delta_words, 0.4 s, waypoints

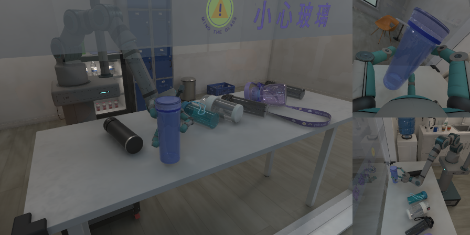R -40 306 618, -2 1 -100, -100 0 3, 98, tips 0 -54 180, 51 33 180, -53 32 179. Camera 434, -1 40 92, 100 2 0

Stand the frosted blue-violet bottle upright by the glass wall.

R down 12 close 14t500512498i497492499m502493499
